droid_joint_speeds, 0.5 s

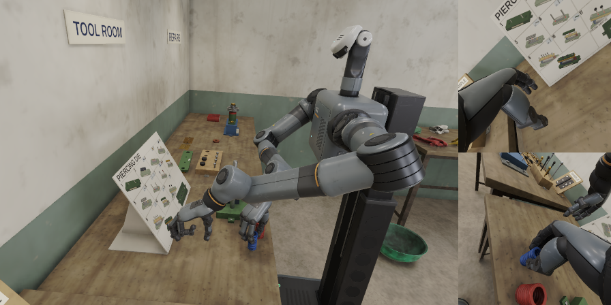R joints 52 3 -87 100 17 -72 64, 335 262 51, 0 0 -100, 67 74 0, 21, tips 17 28 123, 25 63 125, 6 67 124, -13 41 64. L joints 31 100 -61 125 39 -37 70, 519 360 110, 0 1 -100, -100 -4 0, 65, tips 17 -6 123, 27 -87 125, 6 -87 125, -13 -40 66. Torso joints 686. Base. Camera 385 976 633, 7 -92 -38, -99 -10 6

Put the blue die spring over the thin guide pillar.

[0.03, 0.10, 0.21, 0.31, 0.07, -0.35, 0.04, 0.95, 0.000, 0.015, -0.004, -0.002, -0.011, -0.003, 0.000, -0.009, -0.002, 0.000, 0.000, -0.009, 0.00, 0.00, 0.00, 0.00, 0.00, 0.00, 0.00, 0.32, 0.000, 0.000, 0.000, 0.000, 0.000, 0.000, 0.000, 0.000, 0.000, 0.000, 0.000, 0.000, 0.000, 0.000, 0.000, 0.000]
